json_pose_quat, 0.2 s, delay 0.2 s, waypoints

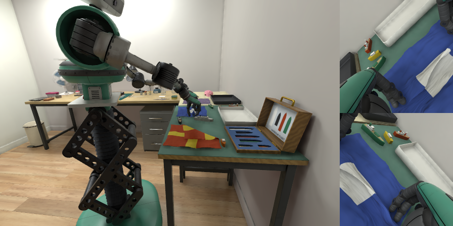R 532 115 16, 2 -1 -100, 100 -6 2, 30, tips 15 11 124, 24 62 125, 6 51 126, -10 40 66, -21 39 60. L 593 309 16, 1 -1 -100, -85 52 -1, 16, tips 15 -21 125, 24 -50 126, 6 -53 126, -10 -40 66, -21 -39 60. Base. Camera 149 -812 347, 21 93 -30, 97 -23 -4
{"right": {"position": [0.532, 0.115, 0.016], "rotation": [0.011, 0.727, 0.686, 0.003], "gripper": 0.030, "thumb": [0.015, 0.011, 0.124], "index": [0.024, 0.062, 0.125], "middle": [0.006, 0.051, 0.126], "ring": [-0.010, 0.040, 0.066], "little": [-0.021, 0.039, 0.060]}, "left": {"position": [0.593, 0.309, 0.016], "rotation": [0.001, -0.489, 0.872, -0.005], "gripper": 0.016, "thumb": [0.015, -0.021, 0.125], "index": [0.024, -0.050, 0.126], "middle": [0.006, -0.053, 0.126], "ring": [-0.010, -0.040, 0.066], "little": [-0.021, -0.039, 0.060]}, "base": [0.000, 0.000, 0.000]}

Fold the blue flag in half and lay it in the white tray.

{"right": {"position": [0.532, 0.116, 0.014], "rotation": [0.011, 0.727, 0.686, 0.000], "gripper": 0.020, "thumb": [0.015, 0.024, 0.123], "index": [0.023, 0.058, 0.124], "middle": [0.006, 0.048, 0.124], "little": [-0.021, 0.039, 0.059]}, "left": {"position": [0.593, 0.309, 0.012], "rotation": [0.000, -0.488, 0.873, -0.006], "gripper": 0.000, "thumb": [0.015, -0.024, 0.125], "index": [0.023, -0.046, 0.124], "middle": [0.006, -0.047, 0.126], "little": [-0.021, -0.039, 0.059]}}
